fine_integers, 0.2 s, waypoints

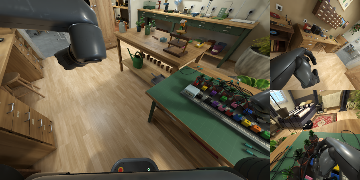R 365 -662 102, 62 -40 -68, -71 -66 -26, 0, tips 16 35 106, 25 56 108, 6 45 63, -14 43 56. L 508 241 344, 90 19 -40, 31 -91 27, 5, tips 17 -31 108, 25 -61 109, 6 -44 75, -13 -40 66. Base. Head -1 47. Camera 129 -2 526, 68 -2 -74, -3 -100 0
36508,-66227,10235,25031,-12629,12238,0,1564,3505,10621,2474,5563,10825,560,4532,6307,-1354,4262,5633,50775,24144,34419,25006,6456,16974,472,1698,-3126,10762,2526,-6129,10864,560,-4368,7457,-1309,-4004,6646,0,0,0,-259,8275

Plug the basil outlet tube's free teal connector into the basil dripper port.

37608,-67210,9664,24252,-12402,13671,140,1965,4008,10513,2473,4861,10423,560,4533,6299,-1349,4314,5579,50802,24216,34437,24998,6461,16980,440,1726,-3163,10734,2588,-6131,10863,560,-4353,7467,-1336,-3992,6542,-1,0,10,-259,8275
